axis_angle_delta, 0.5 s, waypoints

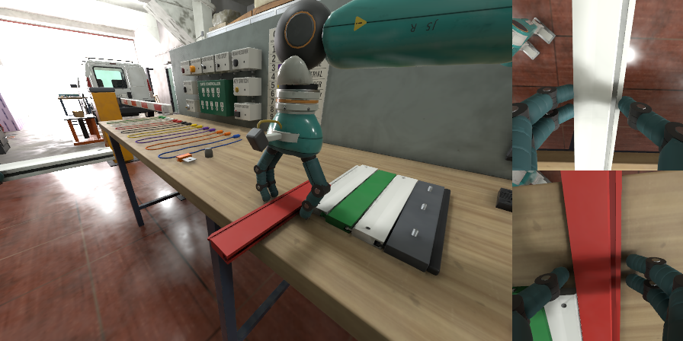R 471 -54 878, -2 2 -100, 73 68 0, 60, tips 0 -39 145, 12 37 146, -12 38 147. L 408 339 966, 0 -1 -100, 72 69 0, 42, tips 0 30 145, 12 -29 146, -12 -30 146. Base. Head 0 24. Camera 200 0 1054, 91 0 -41, 0 -100 0

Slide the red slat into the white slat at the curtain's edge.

right position: -5.3 5.7 0.1; rotation: -0.80 -0.60 0.00 1.6; gripper: 6.0; thumb: 0.0 -0.1 0.0; index: 0.0 0.0 0.0; middle: 0.0 0.0 0.0
left position: 0.0 0.0 0.0; gripper: 2.8; thumb: 0.0 -2.7 -0.9; index: 0.0 2.1 -0.6; middle: 0.0 2.0 -0.6
base: 0.0 0.0 0.0
head: -0.2 0.0
